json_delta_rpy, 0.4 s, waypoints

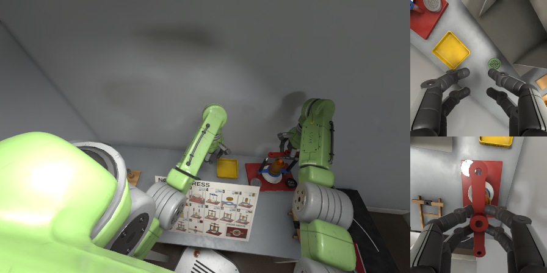R 633 -106 261, -1 0 -100, 85 52 -1, 13, tips 18 -14 146, 18 15 146, -18 15 146, -18 -14 146. L 464 194 250, 0 0 -100, -93 37 0, 29, tips 18 22 146, 18 -22 147, -18 -22 146, -18 22 147. Base. Head 28 50. Camera 103 37 866, 56 30 -77, 47 -88 0

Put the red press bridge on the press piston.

{"right": {"position": {"x": 4.9, "y": 6.4, "z": -20.6}, "rotation": {"roll": 0.3, "pitch": -0.7, "yaw": -2.6}, "grip": 0.00, "thumb": {"thumb_x": 0.0, "thumb_y": 25.4, "thumb_z": -14.0}, "index": {"index_x": 0.0, "index_y": -35.7, "index_z": -21.5}, "middle": {"middle_x": 0.0, "middle_y": -35.3, "middle_z": -21.2}, "ring": {"ring_x": 0.0, "ring_y": 34.9, "ring_z": -20.9}}, "left": {"position": {"x": -0.1, "y": -0.1, "z": 0.1}, "thumb": {"thumb_x": 0.0, "thumb_y": -0.4, "thumb_z": 0.0}, "index": {"index_x": 0.0, "index_y": -0.1, "index_z": 0.0}, "middle": {"middle_x": 0.0, "middle_y": 0.1, "middle_z": 0.1}, "ring": {"ring_x": 0.0, "ring_y": -0.5, "ring_z": -0.5}}, "base": {"forward": -0.1, "left": 0.0, "turn_left": 0.0}, "head": {"pan": -0.1, "tilt": 0.0}}
